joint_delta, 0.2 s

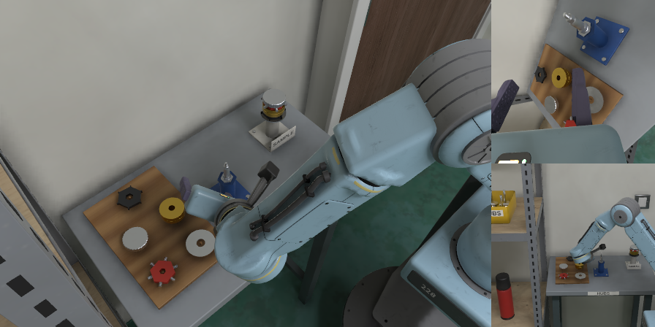R joints 29 36 -3 111 -91 66 -23, 402 -388 137, -34 -74 -58, -60 65 -47, 72. Torso joints 532. Camera 650 -51 805, -39 -45 -80, -75 66 0

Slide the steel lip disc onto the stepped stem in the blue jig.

R483513499512467479417500
